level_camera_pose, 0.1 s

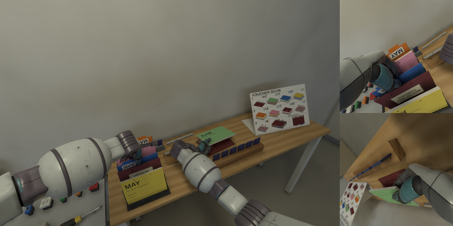R 174 741 748, 72 -9 69, 16 99 -5, 3, tips 21 47 154, 33 69 154, 9 71 153. L -228 627 545, -2 100 0, 35 1 -94, 2, tips 21 -46 154, 34 -72 154, 9 -65 155. Base. Camera 822, -6 55 83, 99 10 0
R543685437572491569516599495003t500500500i500500500m500500500 L443657386498600500535501406002t500500500i500500500m500500500 B500500500

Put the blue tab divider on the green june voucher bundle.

R543686437572491569517598495000t506532487i497483493m499488495 L443657386499600499535500406000t502486494i499506498m499506496
